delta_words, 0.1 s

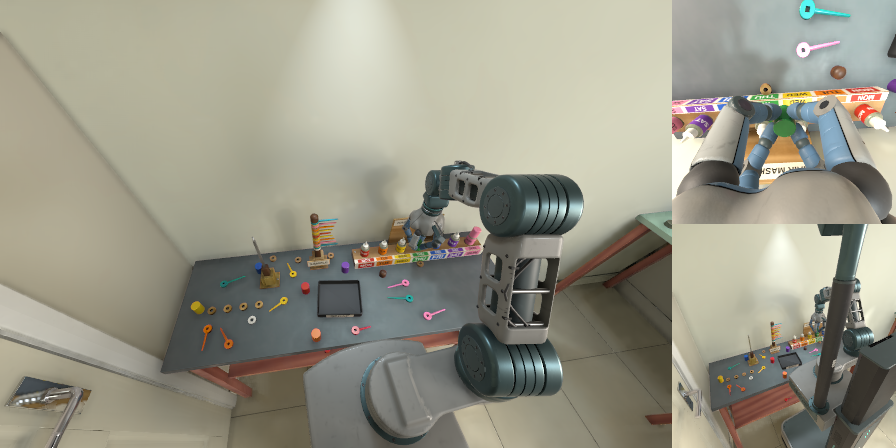R 287 655 514, 0 100 -1, -75 0 66, 20, tips 0 -18 156, 19 0 156, 0 22 157, -21 0 156. Base. Camera 788, 0 73 68, 100 0 0

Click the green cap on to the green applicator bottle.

R right 23 up 15 away 33 ccw 4 close 15t500536473i452500454m500449453r549500454 B500500500
